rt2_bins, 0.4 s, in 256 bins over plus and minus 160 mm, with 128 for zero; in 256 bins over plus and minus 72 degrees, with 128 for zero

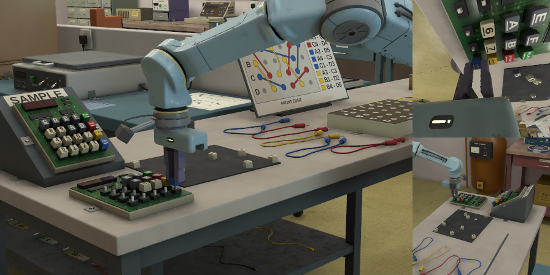R 559 -381 914, 1 0 -100, -3 -100 0, 15. Camera 1334 548 1259, -66 -71 -23, -73 68 -2

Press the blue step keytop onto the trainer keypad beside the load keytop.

0 129 127 107 128 128 128 255
